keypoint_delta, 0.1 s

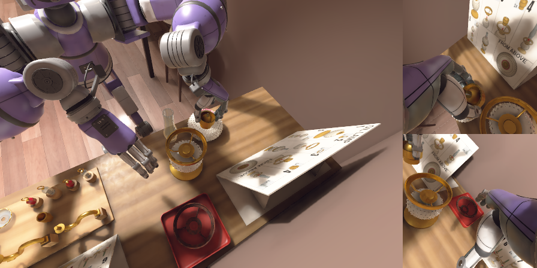R -153 449 213, 1 100 0, 82 -1 -57, 96, tips 15 -33 109, 22 127 109, 4 127 111, -12 128 107. L 48 443 327, -16 97 -17, -90 -22 -38, 42, tips 15 -17 124, 24 -75 125, 7 -75 126, -11 -43 56. Camera 672, 6 85 52, 100 -7 0

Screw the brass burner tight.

R463492486499499502498501499t500500500i500500500m500500500r500500500 L473502480529499477481497496t502480496i499511498m500509497r500500500
